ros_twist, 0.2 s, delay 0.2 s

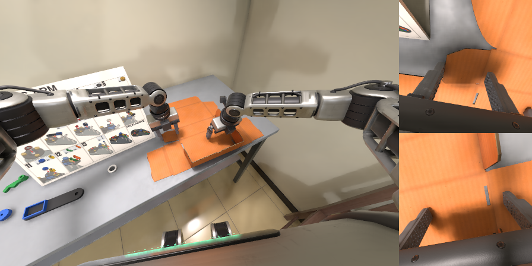R 478 -155 17, 26 8 -96, 29 -96 0, 110. L 487 73 32, 2 -5 -100, 30 -95 5, 62. Base. Head -8 52. Camera 111 -9 493, 62 -9 -78, -14 -99 0

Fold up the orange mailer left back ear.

right_twist: {linear: {x: 0.000, y: 0.000, z: 0.000}, angular: {x: 0.00, y: 0.00, z: 0.00}}
right_gripper: {position: 0.110}
left_twist: {linear: {x: 0.025, y: -0.090, z: 0.060}, angular: {x: -0.03, y: -0.01, z: -0.03}}
left_gripper: {position: 0.058}
cmd_vel: {linear: {x: 0.000, y: 0.000}, angular: {z: 0.00}}
head: {pan: 0.00, tilt: 0.00}
